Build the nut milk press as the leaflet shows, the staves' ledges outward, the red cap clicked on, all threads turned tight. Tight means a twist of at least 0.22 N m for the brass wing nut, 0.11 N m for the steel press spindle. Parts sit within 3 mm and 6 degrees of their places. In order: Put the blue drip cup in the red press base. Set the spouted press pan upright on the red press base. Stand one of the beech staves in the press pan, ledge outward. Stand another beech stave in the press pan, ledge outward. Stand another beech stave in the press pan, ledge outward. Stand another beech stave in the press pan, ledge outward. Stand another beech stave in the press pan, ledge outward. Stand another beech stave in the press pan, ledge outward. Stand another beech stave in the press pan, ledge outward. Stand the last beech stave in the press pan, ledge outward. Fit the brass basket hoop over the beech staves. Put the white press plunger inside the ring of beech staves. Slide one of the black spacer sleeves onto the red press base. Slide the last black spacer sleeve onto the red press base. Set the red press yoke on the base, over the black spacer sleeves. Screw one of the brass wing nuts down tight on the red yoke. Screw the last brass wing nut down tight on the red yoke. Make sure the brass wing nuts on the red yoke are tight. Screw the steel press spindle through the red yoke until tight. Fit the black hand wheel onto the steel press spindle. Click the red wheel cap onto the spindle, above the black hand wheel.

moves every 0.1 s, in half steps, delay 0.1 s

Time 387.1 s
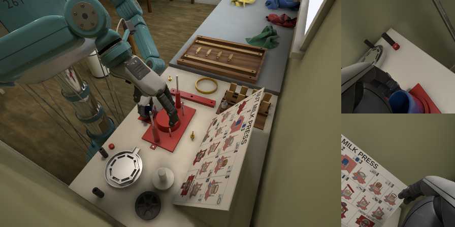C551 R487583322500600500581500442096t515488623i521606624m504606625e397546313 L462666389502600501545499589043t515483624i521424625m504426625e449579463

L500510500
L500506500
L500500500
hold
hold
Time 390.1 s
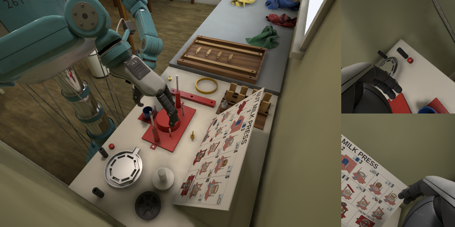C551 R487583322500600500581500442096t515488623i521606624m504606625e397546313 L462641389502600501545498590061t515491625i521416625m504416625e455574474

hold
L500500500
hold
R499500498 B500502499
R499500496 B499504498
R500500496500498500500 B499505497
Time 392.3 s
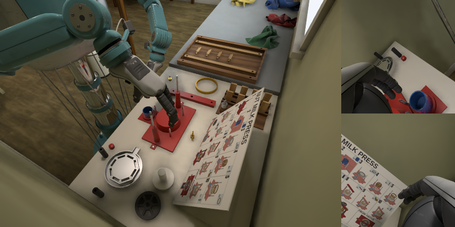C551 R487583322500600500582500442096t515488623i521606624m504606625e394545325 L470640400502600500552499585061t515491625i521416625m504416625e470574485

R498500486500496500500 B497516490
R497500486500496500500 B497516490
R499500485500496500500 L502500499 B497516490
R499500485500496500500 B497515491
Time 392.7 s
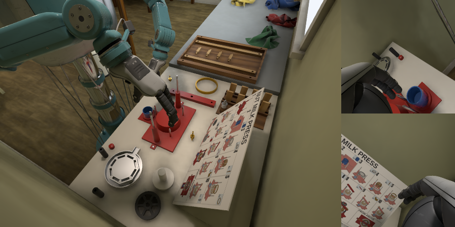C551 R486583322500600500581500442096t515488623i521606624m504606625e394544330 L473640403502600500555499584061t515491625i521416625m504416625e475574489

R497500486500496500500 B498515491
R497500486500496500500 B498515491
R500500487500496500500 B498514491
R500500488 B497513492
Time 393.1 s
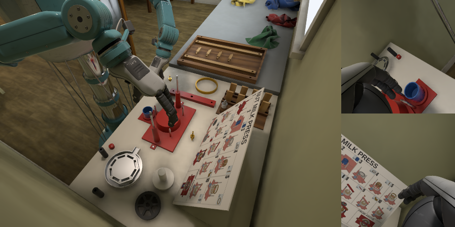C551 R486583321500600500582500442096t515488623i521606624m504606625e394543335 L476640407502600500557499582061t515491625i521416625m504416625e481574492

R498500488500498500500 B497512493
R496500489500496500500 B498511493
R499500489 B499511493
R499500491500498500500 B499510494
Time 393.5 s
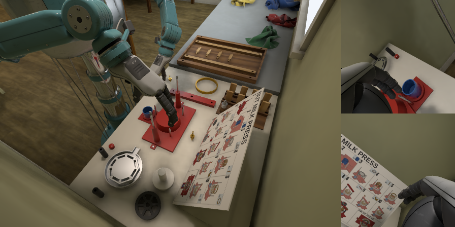C551 R486583322500600500581500442096t515488623i521606624m504606625e394543339 L478640409502600500559499581061t515491625i521416625m504416625e485574495

R500500493500498500500 B498508495
R499500494 B498507495
R496500493500498500500 B499506496
R499500494 B499505497
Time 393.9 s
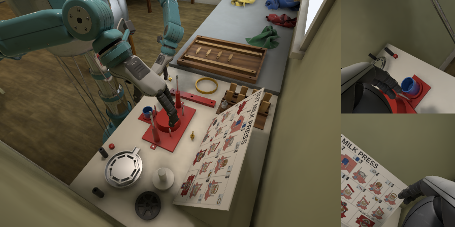C551 R486583322500600500581500442096t515488623i521606624m504606625e394542342 L480640411502600500561499579061t515491625i521416625m504416625e488574497

R501500495 B499504498
hold
B500501499
hold
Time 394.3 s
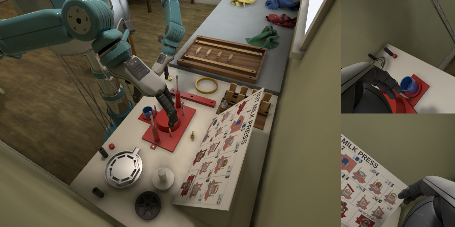C551 R486583322500600500581500442096t515488623i521606624m504606625e394542343 L480640412502600500561499579061t515491625i521416625m504416625e490574497

hold
hold
R500500500
hold
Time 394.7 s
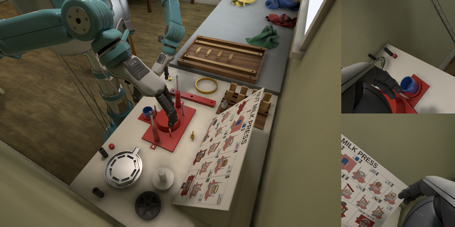C551 R486583321500600500581500442096t515488623i521606624m504606625e394542343 L480640412502600500561499579061t515491625i521416625m504416625e490574497

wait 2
R500502500
R500506500
R500510500e496496490 L500498500e504508502
R500514500e497498488 Le506514506
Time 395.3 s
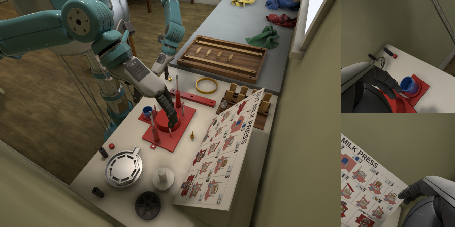C551 R486584321500600500581500442096t515488623i521606624m504606625e394542343 L480640412502600500561499579061t515491625i521416625m504416625e490574497

R499520498e497506488 Le508516505
R500522500e499512491 Le508518505
R500528500e499516491 Le510522505
R500532500e499520491 Le510524505
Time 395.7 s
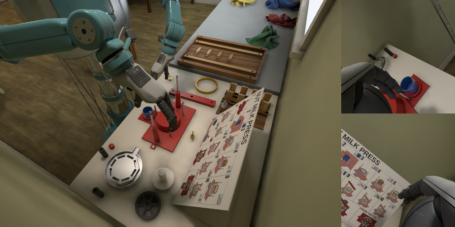C551 R486588321500600500581500442096t515488623i521606624m504606625e393543341 L480640412502600500561499579061t515491625i521416625m504416625e491577498

R500536500e499526491 Le512526504
R500538500e499530491 Le513528506
R500540500e499532491 L500498500e514532503
R500542500e499534491 Le514532503
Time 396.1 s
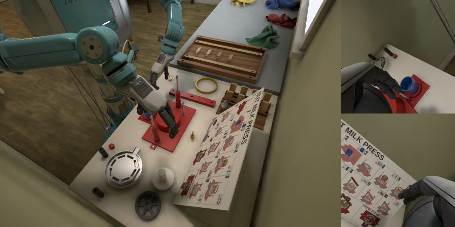C551 R486596321500600500581500442096t515488623i521606624m504606625e393548339 L480640412502600500561499579061t515491625i521416625m504416625e494582499

R500544500e499534491 Le514532503
R500544500e499534491 Le514532501
R500544500e499536491 Le514532501
R500546500e500538493 Le514532501
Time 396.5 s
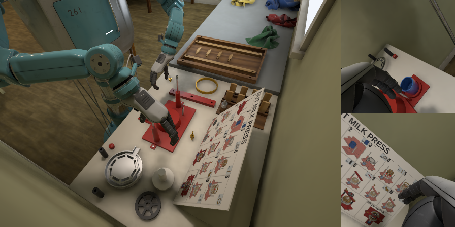C551 R486606321500600500581500442096t515488623i521606624m504606625e393556337 L480640412502600500561499579061t515491625i521416625m504416625e496589500

R500544500e502536492 Le515532498
R500542500e501536490 Le515532498
R500540500e501536490 Le515532498
R500538500e501534490 Le514532496
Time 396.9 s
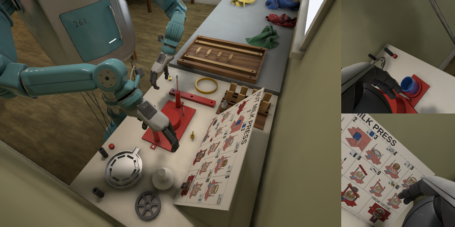C551 R486615321500600500581500442096t515488623i521606624m504606625e393564335 L480640412502600500561499579061t515491625i521416625m504416625e500596500

R500534500e501532490 Le516532495
R500532500e500532488 L500502500e515530493
R500528500e501526490 Le513526494
R500522500e500518493 Le509520495
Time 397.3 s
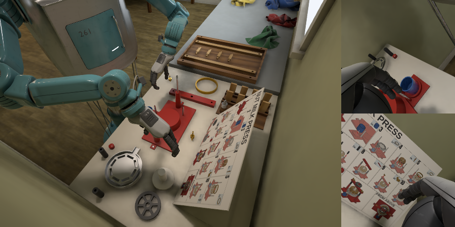C551 R486623321500600500581500442096t515488623i521606624m504606625e393571333 L480640412502600500561499579061t515491625i521416625m504416625e503603499

R500518500e501514494 Le507516496
R500516500e500510496
R500510500
R500504500
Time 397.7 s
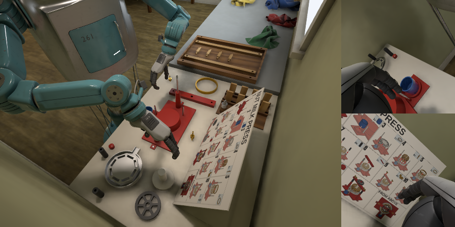C551 R486626321500600500581500442096t515488623i521606624m504606625e393574332 L480640412502600500561499579061t515491625i521416625m504416625e504607498

L500502500
hold
hold
hold
R490506499500508500500 L509500506500496500500
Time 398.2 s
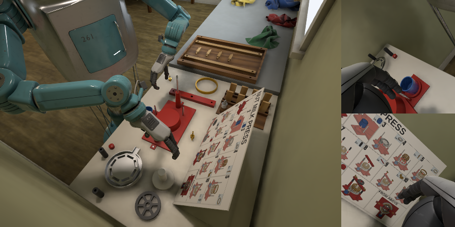C551 R486626321500600500581500442096t515488623i521606624m504606625e393574332 L480640412502600500561499579061t515491625i521416625m504416625e505607498

R480514498500518500500 L520500514500492500500
R464524494499532498500 L539500525500484500500
R449534494499548498500 L557498535500476500500
R432546492499562498500 L576498547498468501500
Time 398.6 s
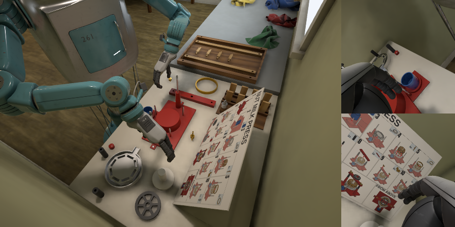C551 R482629321500600500573500432096t515488623i521606624m504606625e391576331 L485640415502600500556499583061t515491625i521416625m504416625e505604503

R422554492497572499500 L590498555498462501500
R421562490497574499500 L596496561501460502500
R424572490498570501500 L596496561501460502500
R429584492498566501500e502530511 L598496560500460500500
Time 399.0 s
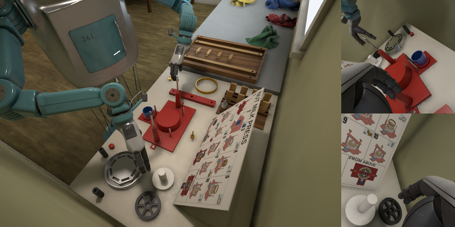C551 R467640319501600498532498405096t515488623i521606624m504606625e386583332 L503639426501600500533500595061t515491625i521416625m504416625e506592519

R438590494498560501500e511516510 L594496557500460500500e500428549
R448584492498550501500e513520513 L582496550500466500500
R456572494498540501500e512522516 L566498542500472500500
R470554497498528501500e512512512 L547500530500480500500
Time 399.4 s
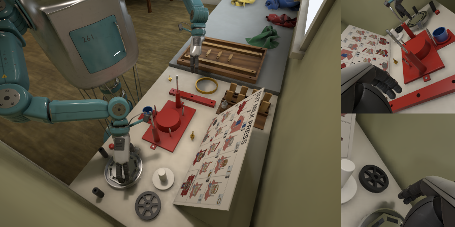C551 R453658317500600497488497401096t515488623i521606624m504606625e386589334 L522638438500600500505500600061t515491625i521416625m504416625e506577529

R482534497500516500500e509506506 L530500519500488500500
R492516498500508500500 L515500509
hold
hold
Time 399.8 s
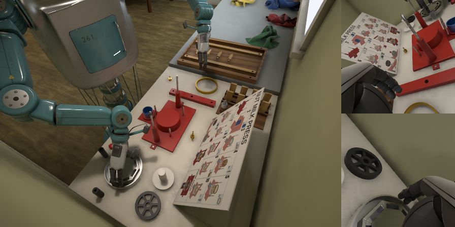C551 R448666316499600497474497404096t515488623i521606624m504606625e388591336 L530638442499600500495500600061t515491625i521416625m504416625e506572531

hold
Rt500499500i500502500
Rt500493497i500508496m500504498
Rt500485492i500517490m500513493
Rt501480487i500521486m500519487
Rt500483487i500519486m500519486
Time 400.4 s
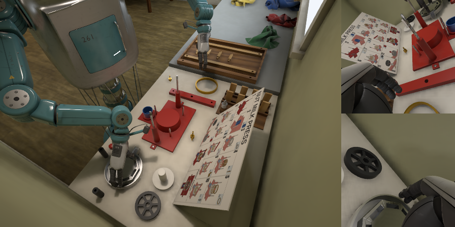C551 R448666317499600497474496404096t515481620i521611622m504611623e388591336 L530638443500600500495500600061t515491625i521416625m504416625e506572531

Ri500509490m500513489
Rt499495495i500505494
Rt497498498m500502498
Rt500499499
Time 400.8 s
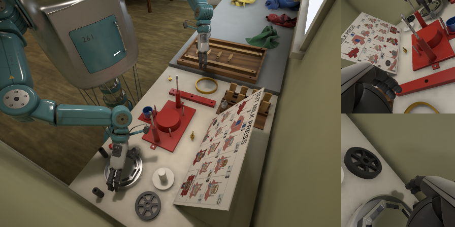C551 R448666317499600497474496404096t515464608i521628608m504630609e388591336 L530638443500600500495500600061t515491625i521416625m504416625e506572531

R498502501t501501500i500498501m500499500
R494506501t501507505i500494504m500497502
R492510502t501502501i500499501m500499500
R494508501t500508505i500495503m500497502
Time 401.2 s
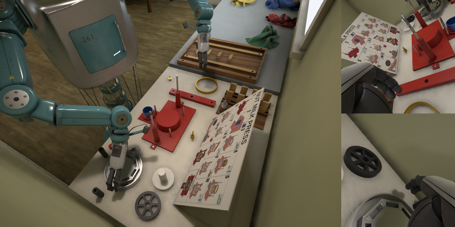C551 R447667317499600497474496404096t515467609i521626609m504629609e388591336 L530638443500600500495500600061t515491625i521416625m504416625e506572531

R497510502t500499499i500501500m500499502
R498518501t500502502i500498502m500499501
R500524500t500507505i500494504m500496502
R502528499t500498498i500501499m500500501
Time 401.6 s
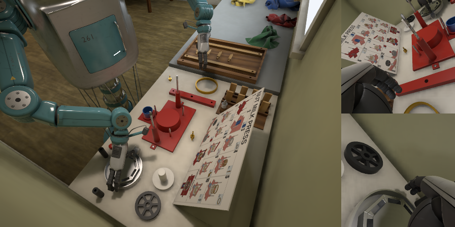C551 R447670317499600497474497404096t515469611i521625611m504627610e388592337 L529638443500600500495500600061t515491625i521416625m504416625e506572531

R502522499t500496497i500503498m500501500
R502514496t500495496
R504508495t501499500i500501500m500499500
R505504497t501505503i500497502m500497501
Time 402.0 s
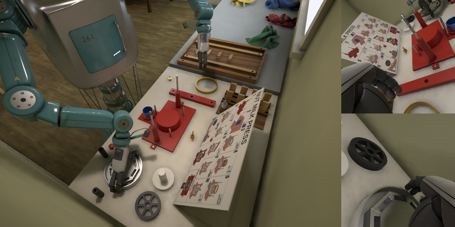C551 R448673317499600497474497404096t514465607i521627610m504627611e389594338 L529638443500600500495500600061t515491625i521416625m504416625e506572531

hold
R503504498t502505504
hold
Ri500499500
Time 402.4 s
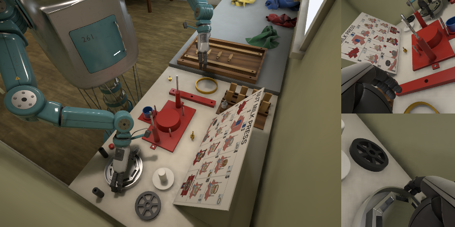C551 R448674317499600498474498403096t513467609i521623612m504625612e389594339 L529638443500600500495500600061t515491625i521416625m504416625e506572531

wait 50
R499502498
hold
R501500497t502504502i500499501m500499501
hold
R499500498
R498500497
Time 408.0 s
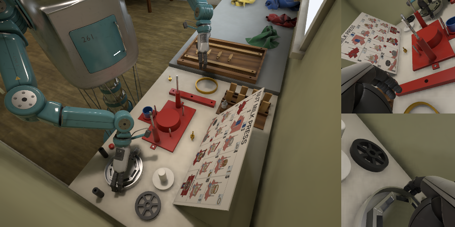C551 R449673317499600497474497403096t513469610i521622613m504624613e390594339 L529638443500600500495500600061t515491625i521416625m504416625e506572531

hold
hold
R499500498
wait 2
R499500498
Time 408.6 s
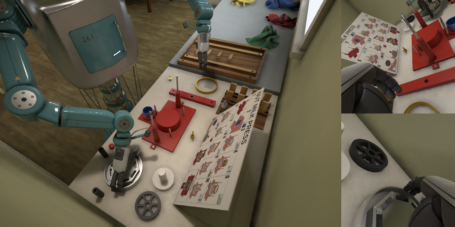C551 R448673317499600497474497404096t514470611i521622613m504624613e390594338 L529638443500600500495500600061t515491625i521416625m504416625e506572531

hold
Rt500501501
hold
hold
R502500499m501498501
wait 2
Rt500501501i500499501m500498501
R500500500t500502501
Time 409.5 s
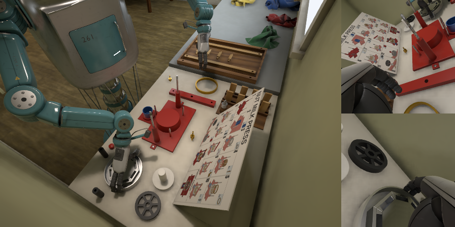C551 R448673316499600497474497404096t514471612i521621613m504624613e390594338 L529638443500600500495500600061t515491625i521416625m504416625e506572531

Rt500503502i500498501m500497501
Rt500504502i500497501
Rt500504503i500497502m500496502
Rt500505503i500497502
Ri500497502m500496502
Rt499506504i500495502m500495502
R500500500t499507504m500494502
Rt499507504i500494502
Rt500508504i500494503m500494502
Rt500509505i500493504m500493503
Rt500510505i500492504m500492503
Rt500512505i499491504m500492504
Rt500514505i499490504m500491503
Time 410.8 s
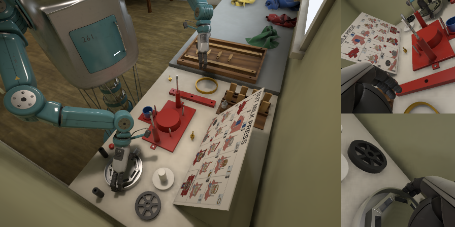C551 R448672316499600496474496404096t514474615i521617616m504621615e390594338 L529638443500600500495500600061t515491625i521416625m504416625e506572531

Rt500514506i499489505m500490504
R500500500t500515506i500488505m501489504
hold
Rt500517506i499487504m501489503
hold
Rt500519507i499486505m500488504
hold
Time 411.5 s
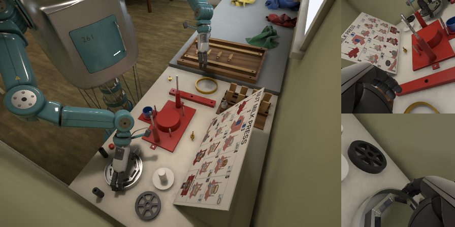C551 R448672316499600496474495404096t514476616i521615617m504620617e390594338 L529638443500600500495500600061t515491625i521416625m504416625e506572531

Rt500520507i499485505
Rt500521507i499484505m501488503
R500500500t500522507m501487503
Rt500523507i499483505
hold
Rt500524507i499481505m501486503
Rt500525508i499481506
hold
Rt500527508i498479506m500485504
hold
Rt501529508i498478505m501484503
R499498498
Rt501531509i499477506m501483504
R500494500t501532509i499476506
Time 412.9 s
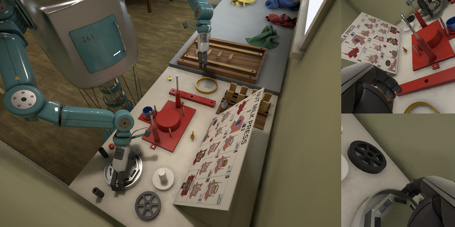C551 R448672316499600496474496404096t514477616i521614618m504619617e390593338 L530638443500600500495500600061t515491625i521416625m504416625e506572531

R501492502t500533509
R500486500
R500480500
R502480499
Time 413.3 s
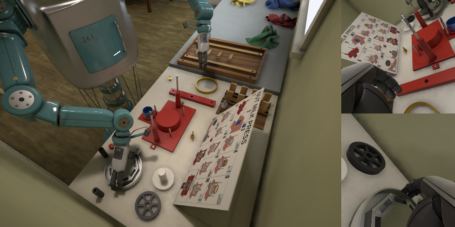C551 R448670316499600496474496404096t514477617i522614618m504619618e389593338 L530638443500600500495500600061t515491625i521416625m504416625e506572531

R500484500t501534508i498475506m501482503
R500488500
hold
hold
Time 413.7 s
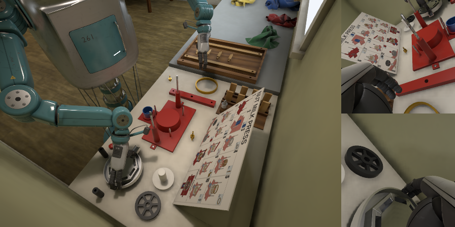C551 R448668316499600497474496404096t515478617i522615618m504619618e388591337 L530638443500600500495500600061t515491625i521416625m504416625e506572531

hold
R501490502
R502480503500498500500
R503466505500496500500
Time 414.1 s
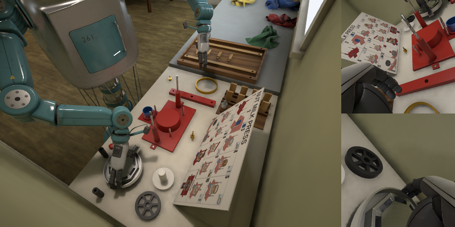C551 R448667317499600497474496404096t515478617i522615618m504619618e388591336 L530638443500600500495500600061t515491625i521416625m504416625e506572531

R504452507501496502500t499532508i498474506
R506436510501494502500
R507422512500492500500e494458478
R508412514501490502500e497444476
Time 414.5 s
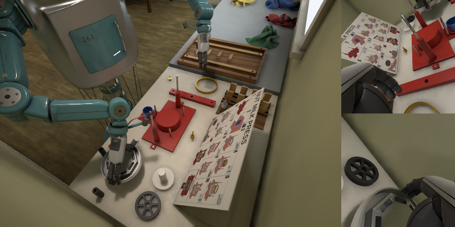C551 R450656318499600496478496403096t515478617i522615618m504619618e387587334 L530638443500600500495500600061t515491625i521416625m504416625e506572531

R509404515501490502500e499442479
R510398517501490502500e502436480
R510398517501488502500e504430483
R509400515501488502500e503430486
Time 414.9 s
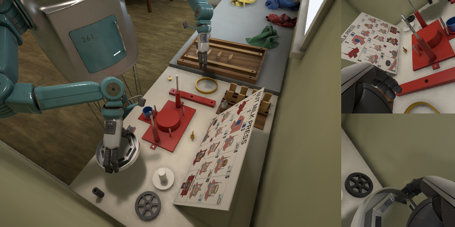C551 R452635322499600497486496401096t515478617i522615618m504619618e387575329 L529638443500600500495500600061t515491625i521416625m504416625e506572531

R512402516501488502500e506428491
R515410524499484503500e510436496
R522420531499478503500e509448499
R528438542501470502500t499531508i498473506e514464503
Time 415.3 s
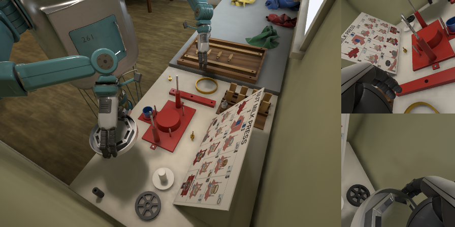C551 R454616326499600496497496400096t515478617i522615618m504619618e388560327 L530638443500600500495500600061t515491625i521416625m504416625e506572531

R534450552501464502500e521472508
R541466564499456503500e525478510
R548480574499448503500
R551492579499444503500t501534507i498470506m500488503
